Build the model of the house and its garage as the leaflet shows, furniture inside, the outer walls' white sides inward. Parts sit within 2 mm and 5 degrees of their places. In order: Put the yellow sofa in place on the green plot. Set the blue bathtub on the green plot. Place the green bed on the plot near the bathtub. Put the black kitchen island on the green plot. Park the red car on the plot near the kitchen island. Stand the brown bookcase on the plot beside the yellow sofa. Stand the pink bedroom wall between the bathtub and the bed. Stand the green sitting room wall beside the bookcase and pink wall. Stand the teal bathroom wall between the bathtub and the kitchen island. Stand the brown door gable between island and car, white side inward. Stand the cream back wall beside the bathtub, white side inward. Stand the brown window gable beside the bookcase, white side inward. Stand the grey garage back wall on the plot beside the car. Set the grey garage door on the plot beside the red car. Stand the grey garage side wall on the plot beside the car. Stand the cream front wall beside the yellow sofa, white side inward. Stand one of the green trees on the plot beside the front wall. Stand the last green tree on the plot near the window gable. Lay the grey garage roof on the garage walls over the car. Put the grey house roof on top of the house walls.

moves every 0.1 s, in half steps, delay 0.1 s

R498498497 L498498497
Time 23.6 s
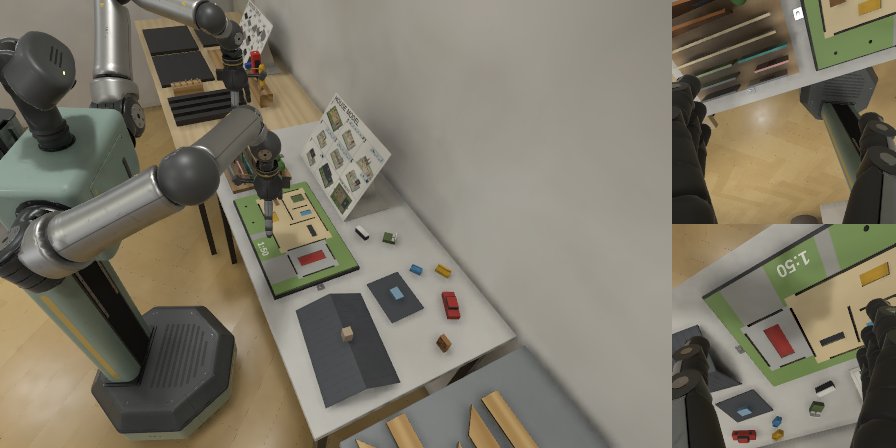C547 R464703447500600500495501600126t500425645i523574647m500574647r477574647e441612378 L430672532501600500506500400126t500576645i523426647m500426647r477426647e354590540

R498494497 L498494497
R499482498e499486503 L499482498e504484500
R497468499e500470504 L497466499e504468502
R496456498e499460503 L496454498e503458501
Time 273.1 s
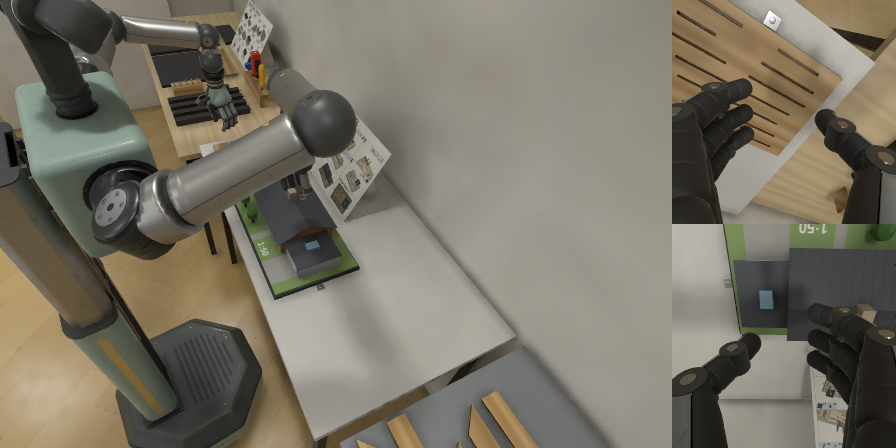C547 R483680448500600500449500586039t500471645i523528647m500528647r477527647e497583379 L403709570501600500420501560053t500536645i523466647m500466647r477466647e337620545

done
